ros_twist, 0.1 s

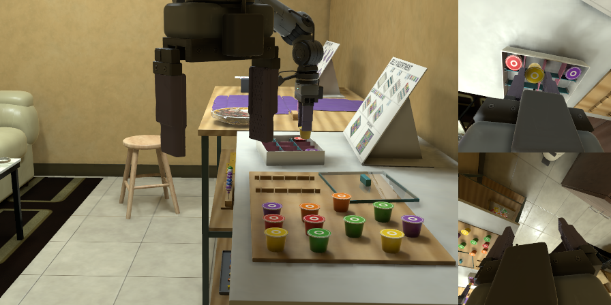R 578 -213 278, 0 0 -100, 0 -100 0, 94. L -123 598 85, 0 0 -100, 85 -53 0, 39. Base. Camera 1000 -517 389, -78 58 -24, 60 80 1

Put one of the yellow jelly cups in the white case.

right_twist: {linear: {x: 0.000, y: 0.000, z: 0.000}, angular: {x: 0.00, y: 0.00, z: 0.00}}
right_gripper: {position: 0.094}
left_twist: {linear: {x: -0.005, y: -0.016, z: -0.082}, angular: {x: 0.00, y: 0.00, z: 0.00}}
left_gripper: {position: 0.038}
cmd_vel: {linear: {x: 0.000, y: 0.000}, angular: {z: 0.00}}
